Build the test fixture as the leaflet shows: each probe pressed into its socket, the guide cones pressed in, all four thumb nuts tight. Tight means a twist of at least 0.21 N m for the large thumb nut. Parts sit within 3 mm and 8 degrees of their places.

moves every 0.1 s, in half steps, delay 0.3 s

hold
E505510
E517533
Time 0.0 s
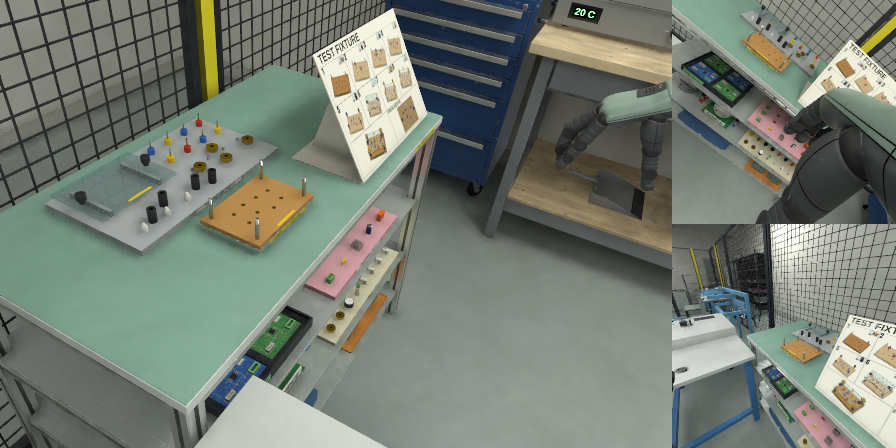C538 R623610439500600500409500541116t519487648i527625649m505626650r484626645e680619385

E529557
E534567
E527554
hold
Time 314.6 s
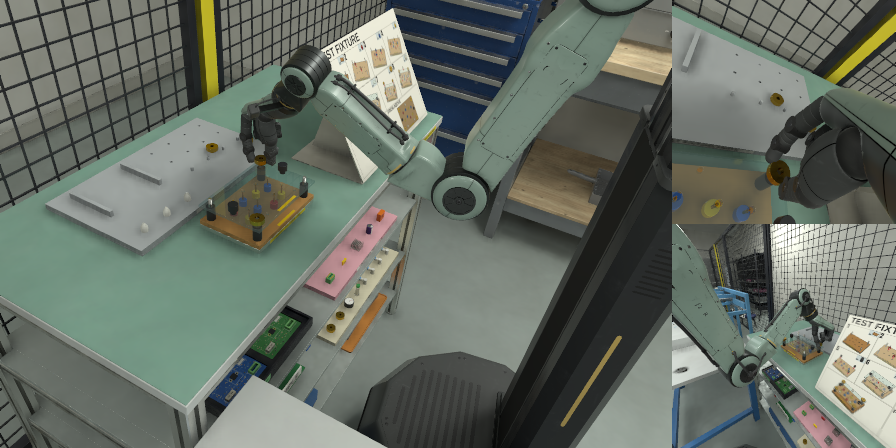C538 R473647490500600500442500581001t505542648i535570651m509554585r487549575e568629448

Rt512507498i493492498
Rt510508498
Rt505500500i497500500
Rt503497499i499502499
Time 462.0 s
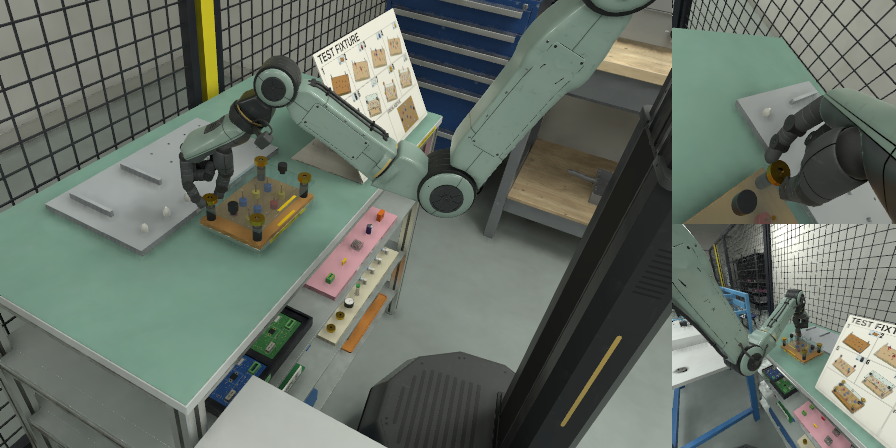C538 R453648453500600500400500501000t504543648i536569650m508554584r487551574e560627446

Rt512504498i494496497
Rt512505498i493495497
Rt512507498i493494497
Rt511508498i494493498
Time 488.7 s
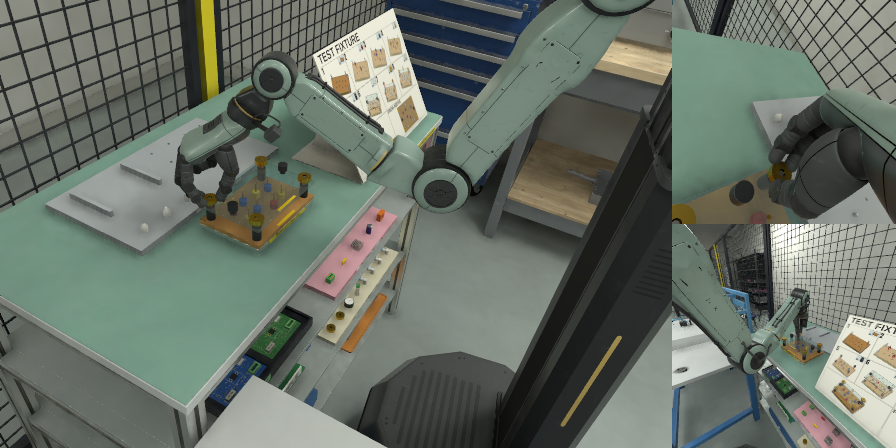C538 R453648452501600500401501484016t515537648i532571649m508574650r487551567e558626448

R500498502500522500500
R500498502500522500500
R498498502500524500500t514529490
R500498502500524500500
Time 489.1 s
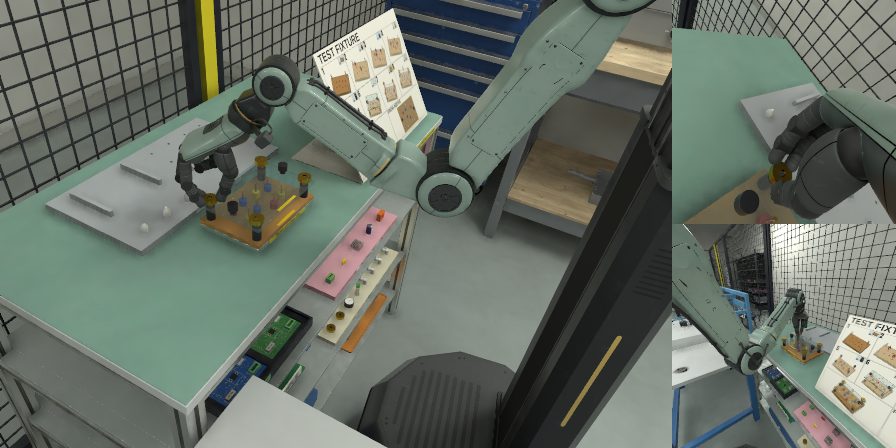C538 R453648452501600500400501501017t513537648i532570649m508575650r487551567e559627446

R500498502502524500500t515530490i497489496
R500500502502522500500t506527490m499482492
R501500504500522500500
R503500504500524500500
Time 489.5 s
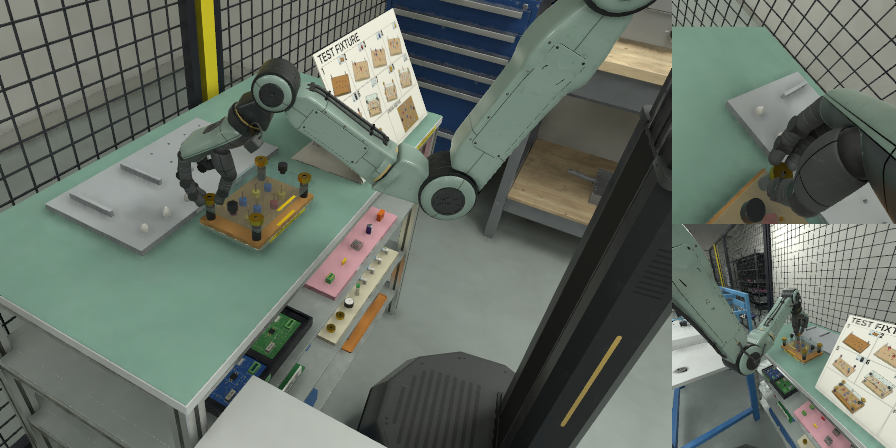C538 R452647452500600500401501517015t520539648i531569649m508576650r487551567e560627444

R503500504500524500500
R503500504500524500500
R503500504500524498500i498492496m500479491
R503500504502524498500
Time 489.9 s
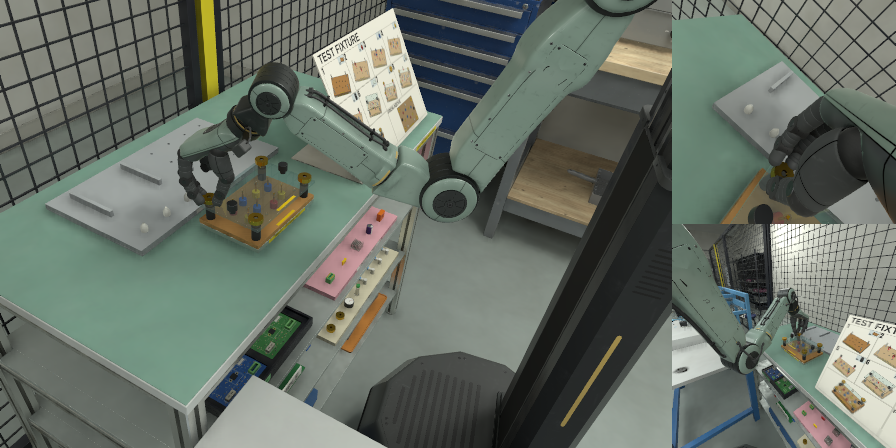C538 R452648452500600500406500533015t519539648i531568649m507577650r487551567e560627443

R505500505502518498500t500520492m499478490
Rt496517493i499495498m498477489
R507502505500504500500t496519493i499495499m498475489
hold
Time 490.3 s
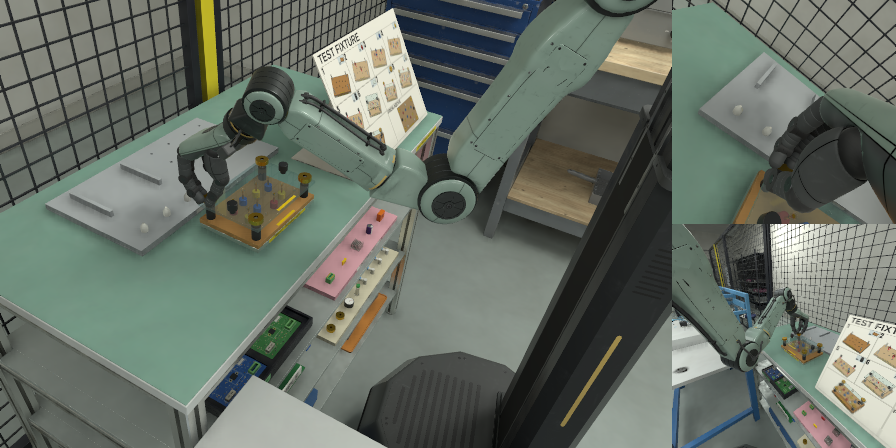C538 R452647452500600500412500548007t527545646i530565647m509578651r487551567e558626441

hold
R502500502500500500500t495520493m497475488
hold
Rt496522491m497474487
